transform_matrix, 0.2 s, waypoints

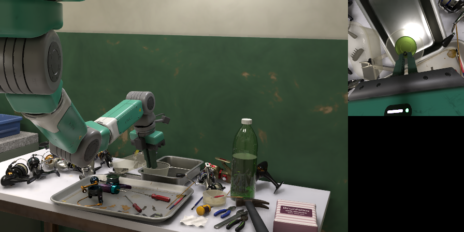R 673 74 819, 26 -7 -96, -25 -97 0, 10. Camera -611 -563 1236, 90 39 -17, 41 -91 3
matrix: 0.932 -0.250 0.264 0.673 -0.239 -0.968 -0.072 0.074 0.274 0.004 -0.962 0.819; gripper: 0.010

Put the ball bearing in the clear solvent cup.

matrix: 0.931 -0.250 0.267 0.682 -0.239 -0.968 -0.072 0.070 0.276 0.004 -0.961 0.788; gripper: 0.008
